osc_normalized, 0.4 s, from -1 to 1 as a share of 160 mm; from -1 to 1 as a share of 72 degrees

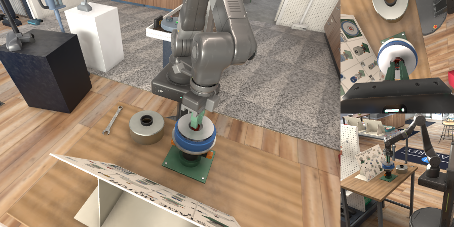R 479 207 197, 0 0 -100, -97 25 0, 12. Base. Camera 884 291 614, -67 -28 -69, -42 91 4

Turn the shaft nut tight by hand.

[0.005, 0.003, -0.002, -0.001, 0.004, -0.352, 0.51, 0.000, 0.000, 0.000]
